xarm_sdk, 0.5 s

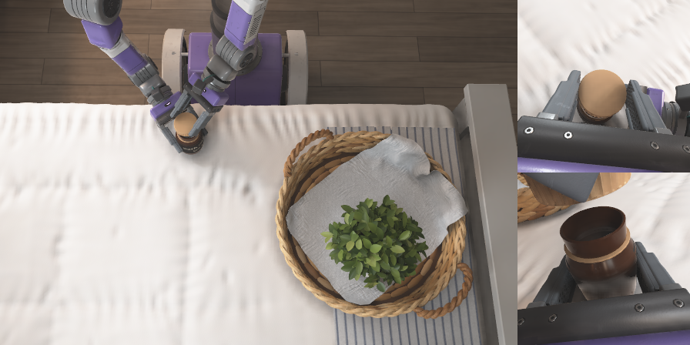R 510 -109 37, 77 58 -26, 60 -80 0, 70. L 505 -114 140, 53 -56 -64, -73 -69 0, 58. Camera 1059 25 1399, -32 3 -95, 1 100 3
right.set_servo_cartesian([509.7, -109.1, 36.7, -180.0, -75.1, 37.0])
right.set_gripper_position(637)
left.set_servo_cartesian([504.9, -114.3, 140.1, -179.8, -50.1, -46.8])
left.set_gripper_position(522)

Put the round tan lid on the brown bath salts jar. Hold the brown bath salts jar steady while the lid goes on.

right.set_servo_cartesian([509.6, -108.9, 35.8, -180.6, -75.0, 37.6])
right.set_gripper_position(480)
left.set_servo_cartesian([504.0, -112.1, 113.0, -179.8, -50.1, -46.8])
left.set_gripper_position(395)
